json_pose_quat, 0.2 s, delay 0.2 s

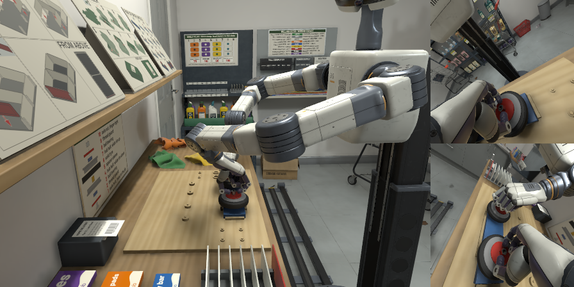R 469 -84 67, 0 -1 -100, 39 92 -1, 10, tips 18 29 106, 18 65 108, 7 45 69, -10 42 60, -22 40 54. L 474 65 68, 0 1 -100, 99 11 0, 10, tips 18 -29 106, 18 -65 108, 6 -44 73, -10 -41 63, -22 -40 56. Base. Camera 550 966 522, -2 -96 -29, -100 3 -2
{"right": {"position": [0.469, -0.084, 0.067], "rotation": [0.001, -0.198, -0.980, 0.004], "gripper": 0.010, "thumb": [0.018, 0.029, 0.106], "index": [0.018, 0.065, 0.108], "middle": [0.007, 0.045, 0.069], "ring": [-0.010, 0.042, 0.060], "little": [-0.022, 0.040, 0.054]}, "left": {"position": [0.474, 0.065, 0.068], "rotation": [0.001, -0.666, -0.746, -0.003], "gripper": 0.010, "thumb": [0.018, -0.029, 0.106], "index": [0.018, -0.065, 0.108], "middle": [0.006, -0.044, 0.073], "ring": [-0.010, -0.041, 0.063], "little": [-0.022, -0.040, 0.056]}, "base": [0.000, 0.000, 0.000]}

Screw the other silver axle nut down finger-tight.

{"right": {"position": [0.470, -0.082, 0.068], "rotation": [0.000, 0.127, -0.992, 0.003], "thumb": [0.018, 0.028, 0.107], "middle": [0.006, 0.044, 0.074], "ring": [-0.010, 0.041, 0.065], "little": [-0.021, 0.039, 0.058]}, "left": {"rotation": [0.000, -0.404, -0.915, -0.001], "thumb": [0.018, -0.030, 0.106], "middle": [0.006, -0.044, 0.074], "ring": [-0.010, -0.041, 0.066], "little": [-0.022, -0.040, 0.058]}}
